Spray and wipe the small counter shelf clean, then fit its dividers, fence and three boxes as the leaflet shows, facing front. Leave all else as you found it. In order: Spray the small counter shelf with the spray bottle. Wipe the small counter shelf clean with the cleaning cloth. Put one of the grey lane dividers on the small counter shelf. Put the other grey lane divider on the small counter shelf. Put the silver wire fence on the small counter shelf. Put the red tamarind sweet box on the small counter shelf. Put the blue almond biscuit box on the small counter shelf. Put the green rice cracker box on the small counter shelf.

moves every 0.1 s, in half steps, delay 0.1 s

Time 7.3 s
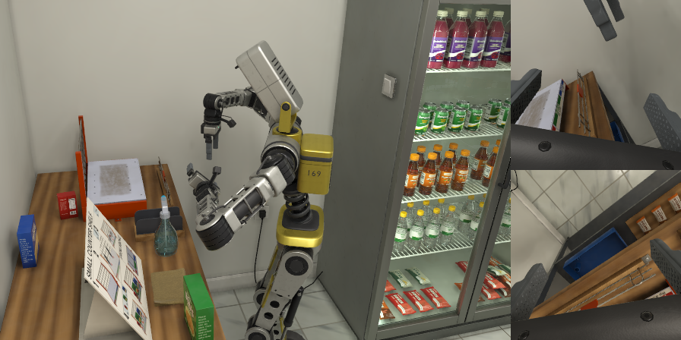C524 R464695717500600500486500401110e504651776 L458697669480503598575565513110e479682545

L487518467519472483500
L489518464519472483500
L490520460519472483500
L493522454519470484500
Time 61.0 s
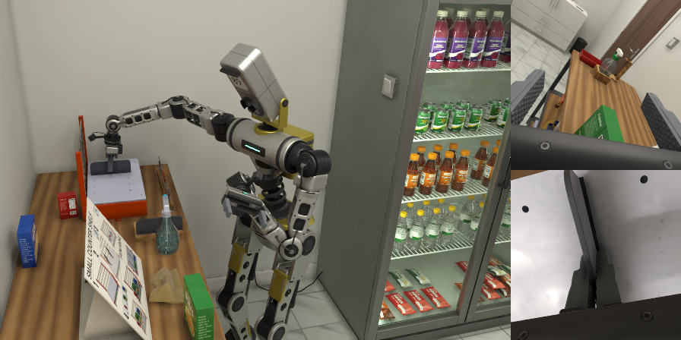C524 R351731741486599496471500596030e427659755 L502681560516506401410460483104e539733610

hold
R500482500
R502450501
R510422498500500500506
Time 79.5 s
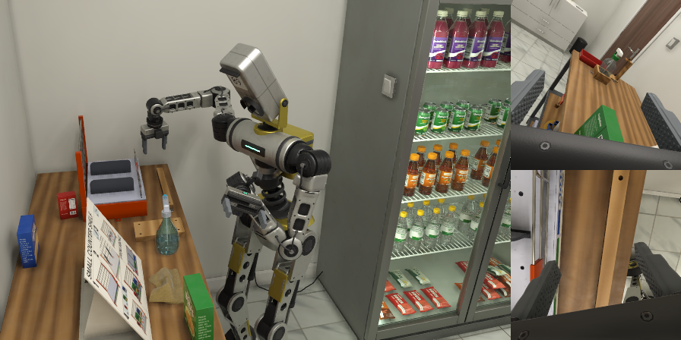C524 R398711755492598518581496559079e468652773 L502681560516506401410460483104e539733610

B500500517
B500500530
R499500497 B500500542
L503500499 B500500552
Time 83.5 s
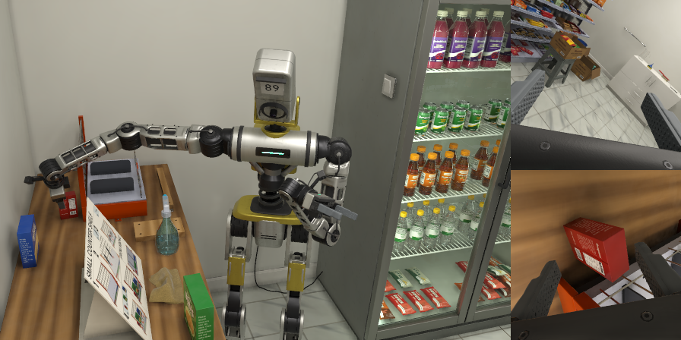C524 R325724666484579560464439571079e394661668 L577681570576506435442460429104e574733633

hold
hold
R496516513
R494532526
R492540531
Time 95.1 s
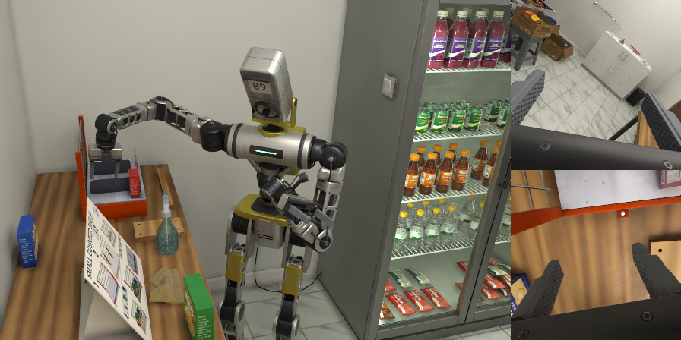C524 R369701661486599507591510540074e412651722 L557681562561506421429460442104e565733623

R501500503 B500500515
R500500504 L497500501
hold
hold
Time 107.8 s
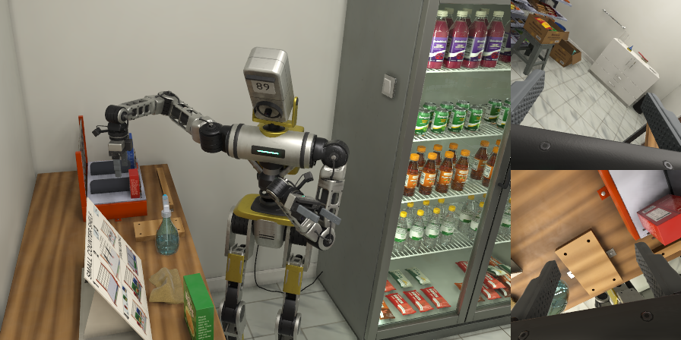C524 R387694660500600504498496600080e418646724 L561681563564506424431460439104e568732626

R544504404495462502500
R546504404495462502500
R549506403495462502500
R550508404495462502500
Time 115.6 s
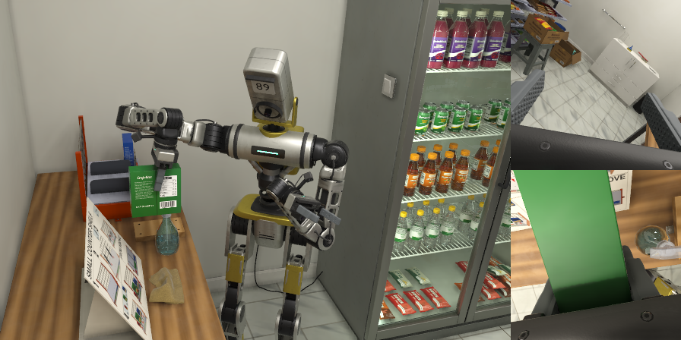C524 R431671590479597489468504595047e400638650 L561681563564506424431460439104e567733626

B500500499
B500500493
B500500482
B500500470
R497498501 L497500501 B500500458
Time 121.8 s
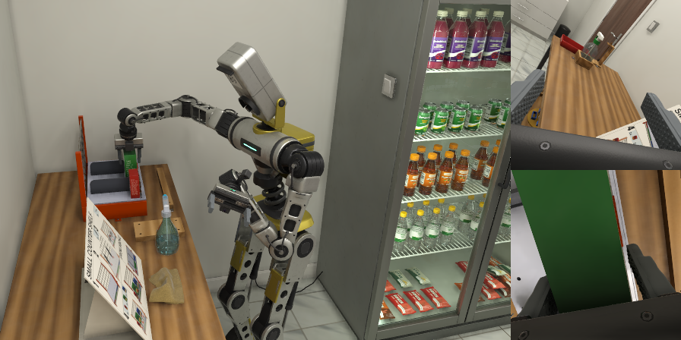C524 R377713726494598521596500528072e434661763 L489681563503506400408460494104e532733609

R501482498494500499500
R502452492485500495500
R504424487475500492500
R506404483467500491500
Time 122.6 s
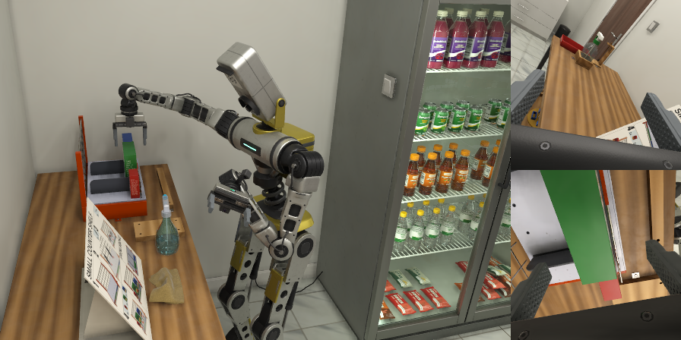C524 R382689719498600491596504528110e436661764 L488681563503506400408460494104e532733609

R579482432486500515500e521528512
R579486432486500515500e514526507
R571488441488498512500
R555492455491498509500
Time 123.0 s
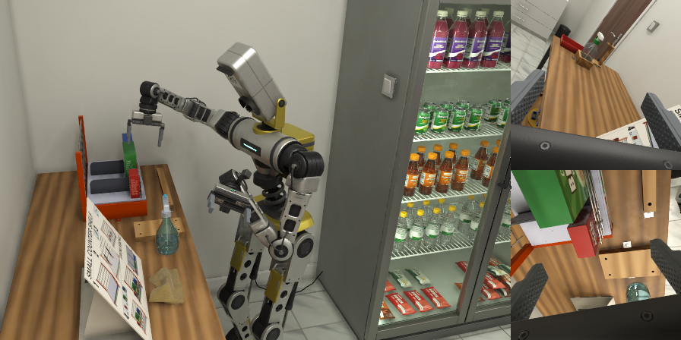C524 R399684704486597480594519527110e441667767 L488681563503506400408460494104e532733609

R534496472493500505500
R512498488
hold
hold
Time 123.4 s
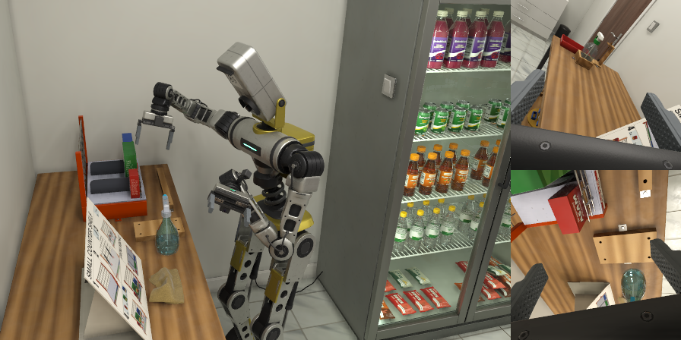C524 R407682698482595476593525527110e441668768 L489681563503506400408460494104e532732609

hold
hold
hold
hold
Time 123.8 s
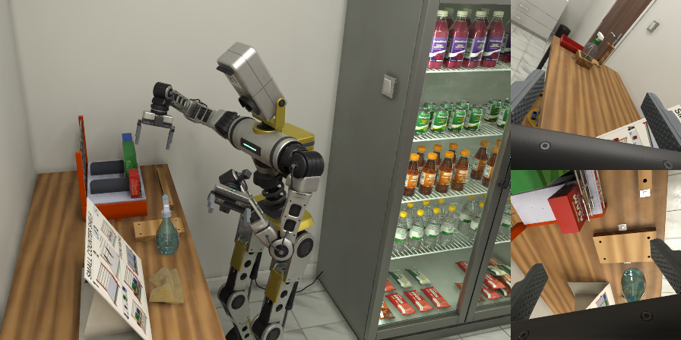C524 R407682698482595476593525527110e441668768 L489681563503506400408460494104e532732609

hold
hold
hold
hold
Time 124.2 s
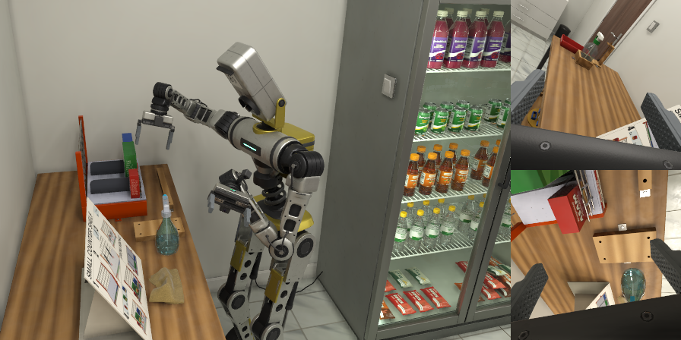C524 R407682698482595476593525527110e441668768 L489681563503506400408460494104e532732609

done
